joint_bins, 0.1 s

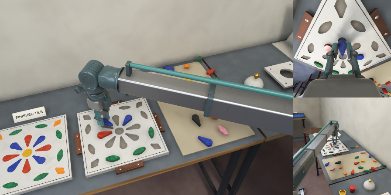R joints -45 92 229 252 0 -92 10, 716 665 52, 0 0 -100, 57 -82 0, 26. Torso joints 557. Base. Camera 69 776 780, 65 -30 -70, -46 -89 -4

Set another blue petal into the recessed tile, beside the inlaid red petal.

128 127 128 128 128 128 128 44 128 128 128 128
